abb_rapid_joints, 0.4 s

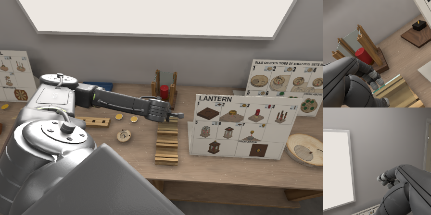R joints 113 59 -56 98 -91 71 -113, 509 -216 745, 37 69 -62, 92 -19 33, 81, tips 13 -10 103, 18 89 104, 3 89 105, -11 90 102, -24 88 86. L joints 38 66 -69 126 18 -76 106, 442 274 147, 10 -13 -99, -82 -58 -1, 22, tips 13 -22 104, 20 -56 105, 5 -56 105, -8 -33 56, -18 -33 50. Torso joints 941. Base. Head 39 51. Camera 113 48 706, 49 39 -78, 62 -78 0
T_ROB_R: MoveAbsJ [112.9,59.1,-56.3,97.6,-90.7,70.6,-113.0], vmax, fine, tool0;
T_ROB_R: g_MoveTo 80.6;
T_ROB_R: Set_thumb [12.6,-10.3,103.3];
T_ROB_R: Set_index [17.7,89.0,104.3];
T_ROB_R: Set_middle [3.3,89.5,105.3];
T_ROB_R: Set_ring [-10.5,89.9,102.2];
T_ROB_R: Set_little [-23.6,87.9,85.8];
T_ROB_L: MoveAbsJ [37.7,66.4,-69.5,125.8,18.1,-76.3,106.1], vmax, fine, tool0;
T_ROB_L: g_MoveTo 21.7;
T_ROB_L: Set_thumb [12.7,-22.2,104.4];
T_ROB_L: Set_index [20.0,-56.4,105.4];
T_ROB_L: Set_middle [5.4,-56.5,105.2];
T_ROB_L: Set_ring [-8.0,-33.4,55.6];
T_ROB_L: Set_little [-17.9,-32.8,49.8];
Set_torso [941.5];
Set_base [0.0,0.0,0.0];
Set_head [38.7,50.8];

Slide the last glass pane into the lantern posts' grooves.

T_ROB_R: MoveAbsJ [112.9,59.1,-56.3,97.5,-90.7,70.6,-113.1], vmax, fine, tool0;
T_ROB_L: MoveAbsJ [37.7,66.4,-69.5,125.7,18.2,-76.3,106.1], vmax, fine, tool0;
T_ROB_L: g_MoveTo 7.5;
T_ROB_L: Set_thumb [12.8,-29.1,104.5];
T_ROB_L: Set_index [20.0,-47.2,105.5];
T_ROB_L: Set_middle [5.4,-48.3,105.2];
T_ROB_L: Set_little [-17.7,-32.8,49.8];
Set_base [0.0,-0.2,0.0];
